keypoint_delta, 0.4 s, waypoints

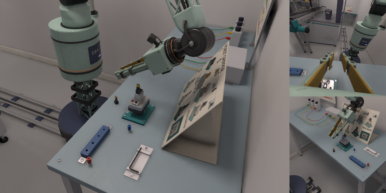R -75 472 770, -73 57 38, 45 -2 89, 34. Camera 629, 1 61 79, 100 -2 0

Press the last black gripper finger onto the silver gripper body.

R504529583529501348448503354
